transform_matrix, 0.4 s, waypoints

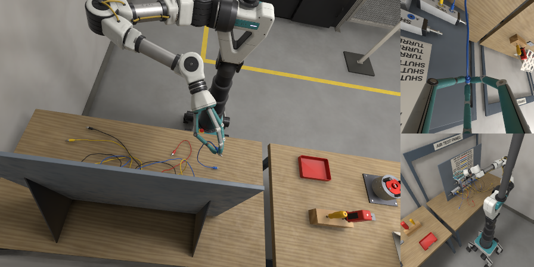R 608 -67 1271, 76 45 -47, -24 86 45, 12, tips 0 -10 200, 8 9 198, -13 8 199. Base. Camera 907 -191 1964, -45 7 -89, -10 99 13
matrix: -0.605 -0.242 0.759 0.608 0.225 0.862 0.454 -0.067 -0.764 0.445 -0.467 1.271; gripper: 0.012; thumb: 0.000 -0.010 0.200; index: 0.008 0.009 0.198; middle: -0.013 0.008 0.199
base: 0.000 0.000 0.000

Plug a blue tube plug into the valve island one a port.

matrix: -0.617 -0.043 0.786 0.604 0.306 0.907 0.290 -0.210 -0.725 0.420 -0.546 1.192; gripper: 0.001; thumb: 0.000 -0.001 0.196; index: 0.001 -0.005 0.193
